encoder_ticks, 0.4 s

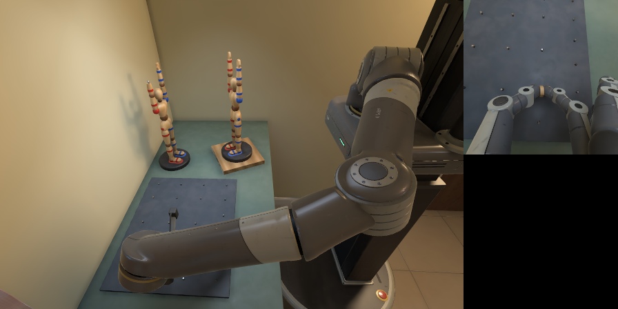R joints -70 97 -74 67 29 93 165, 597 244 55, -3 -54 -84, -100 5 0, 1, tips 0 -12 175, 30 114 166, 0 12 178, -30 116 164. Torso joints 826. Base. Camera 432 596 692, 4 -77 -63, -100 -2 -4
1256,3151,1202,2816,2383,3104,3921,1,0,-12,175,30,114,166,0,12,178,-30,116,164,826,0,0,2048

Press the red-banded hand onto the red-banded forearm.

1253,3139,1200,2824,2373,3111,3913,0,0,9,165,30,107,171,0,-23,159,-30,103,173,826,0,0,2048
